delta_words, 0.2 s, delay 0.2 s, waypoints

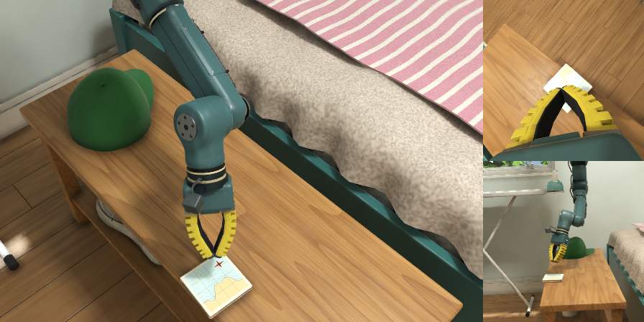R -46 782 461, 7 87 -50, -100 3 -9, 0. Camera 871, 0 76 65, 100 0 0

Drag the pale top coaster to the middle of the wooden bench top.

R left 4 down 34 near 1 tipnear 4 ccw 5 tipleft 1 open 1
